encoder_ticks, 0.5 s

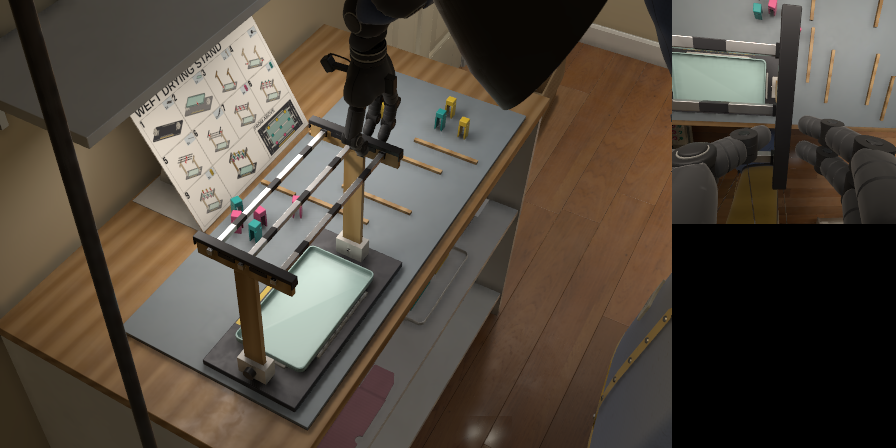R joints 147 28 -132 112 -68 40 -102, 678 -194 336, -1 -7 -100, -11 -99 7, 28, tips 0 -26 176, 15 24 178, -15 24 178. Torso joints 628. Base. Camera 248 908 1318, 29 -64 -71, -91 -41 0
3718,2362,542,3319,1275,2507,886,28,0,-26,176,15,24,178,-15,24,178,628,0,0,2048

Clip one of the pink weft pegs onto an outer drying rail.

3711,2399,570,3271,1263,2458,954,25,0,-25,176,15,23,178,-15,24,178,627,0,0,2048
